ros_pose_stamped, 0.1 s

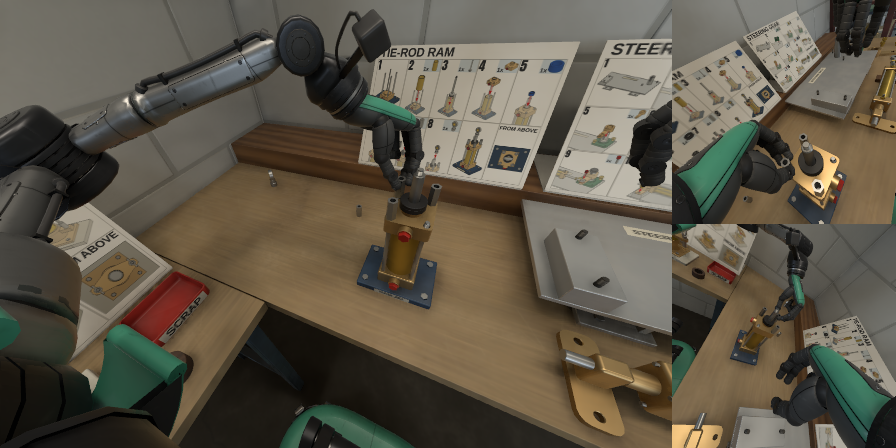R 441 -183 1121, 2 0 -100, 34 94 1, 26, tips 14 26 124, 24 67 125, 6 67 125, -10 40 66, -21 39 59. L 466 77 1048, -19 -28 -94, -82 57 0, 6, tips 16 -38 124, 23 -58 125, 4 -59 125, -10 -40 61, -21 -40 55. Base. Head 24 36. Camera 152 35 1258, 63 33 -70, 40 -91 -7
right_pose: {position: {x: 0.4407, y: -0.1834, z: 1.1212}, orientation: {x: 0.170, y: 0.985, z: 0.002, w: 0.008}}
right_gripper: {position: 0.0258}
right_thumb: {thumb_x: 0.0145, thumb_y: 0.0265, thumb_z: 0.1240}
right_index: {index_x: 0.0237, index_y: 0.0671, index_z: 0.1252}
right_middle: {middle_x: 0.0062, middle_y: 0.0675, middle_z: 0.1249}
right_ring: {ring_x: -0.0099, ring_y: 0.0402, ring_z: 0.0659}
right_little: {little_x: -0.0211, little_y: 0.0387, little_z: 0.0593}
left_pose: {position: {x: 0.4662, y: 0.0771, z: 1.0475}, orientation: {x: 0.458, y: -0.872, z: 0.080, w: 0.152}}
left_gripper: {position: 0.0055}
left_thumb: {thumb_x: 0.0161, thumb_y: -0.0376, thumb_z: 0.1239}
left_index: {index_x: 0.0229, index_y: -0.0576, index_z: 0.1246}
left_middle: {middle_x: 0.0044, middle_y: -0.0588, middle_z: 0.1255}
left_ring: {ring_x: -0.0101, ring_y: -0.0400, ring_z: 0.0609}
left_little: {little_x: -0.0211, little_y: -0.0398, little_z: 0.0551}
base: {forward: 0.0000, left: 0.0000, turn_left: 0.000}
head: {pan: 0.420, tilt: 0.630}

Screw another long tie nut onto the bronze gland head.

right_pose: {position: {x: 0.4415, y: -0.1830, z: 1.1209}, orientation: {x: 0.170, y: 0.985, z: 0.001, w: 0.007}}
right_thumb: {thumb_x: 0.0146, thumb_y: 0.0264, thumb_z: 0.1240}
right_ring: {ring_x: -0.0103, ring_y: 0.0395, ring_z: 0.0654}
right_little: {little_x: -0.0207, little_y: 0.0386, little_z: 0.0592}
left_pose: {position: {x: 0.4686, y: 0.0774, z: 1.0472}, orientation: {x: 0.233, y: -0.957, z: 0.045, w: 0.168}}
left_gripper: {position: 0.0000}
left_thumb: {thumb_x: 0.0172, thumb_y: -0.0636, thumb_z: 0.1128}
left_index: {index_x: 0.0215, index_y: -0.0485, index_z: 0.1205}
left_middle: {middle_x: 0.0049, middle_y: -0.0437, middle_z: 0.1184}
left_ring: {ring_x: -0.0102, ring_y: -0.0412, ring_z: 0.0586}
left_little: {little_x: -0.0210, little_y: -0.0393, little_z: 0.0544}
base: {forward: 0.0000, left: 0.0001, turn_left: 0.000}
